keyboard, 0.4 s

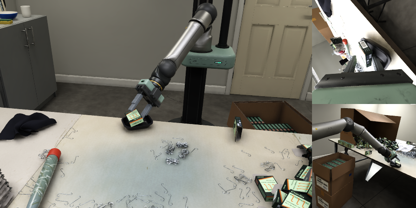R -59 464 873, -49 54 -68, 58 79 20, 46. Base. Camera 1269, 1 44 90, 100 -3 0

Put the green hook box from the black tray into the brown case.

> a2 r8
